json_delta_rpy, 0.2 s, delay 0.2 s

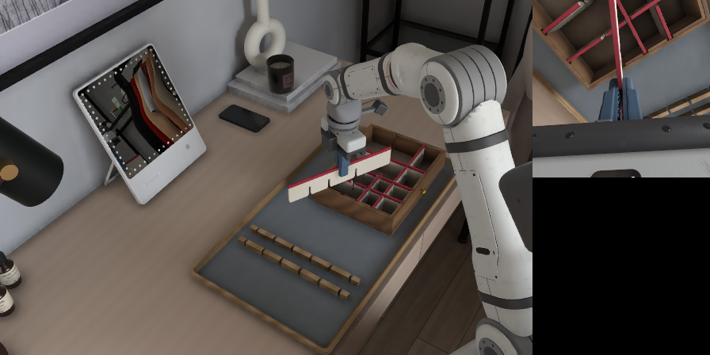R 614 -55 901, -1 1 -100, -100 5 1, 3. Camera -195 535 1779, 67 -33 -67, -49 -87 -6

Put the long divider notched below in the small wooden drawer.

{"arm": {"position": {"x": 14.8, "y": -36.4, "z": -1.2}, "rotation": {"roll": -0.1, "pitch": 0.2, "yaw": 7.9}, "grip": 0.00}}
